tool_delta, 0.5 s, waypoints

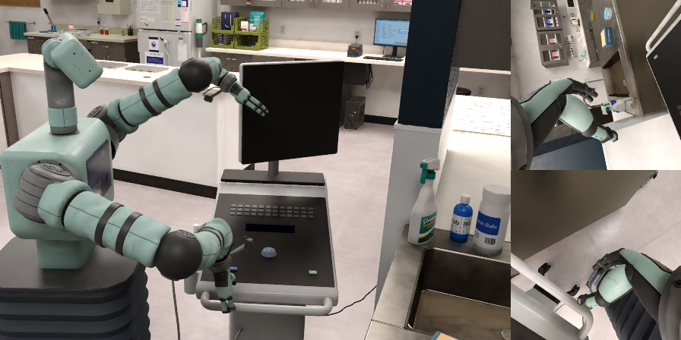R -43 768 1162, 21 73 65, -4 67 -74, 53, tips 12 6 104, 18 73 106, 4 72 105. L 17 381 1630, 69 67 27, -43 8 90, 70, tips 13 2 104, 18 -80 105, 3 -81 106. Camera 1760, 1 34 94, 100 -2 0

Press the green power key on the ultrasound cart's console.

R499500500500500500501t500500500i500500500m499500500 L567383639500530475501t500500500i500500500m500500500
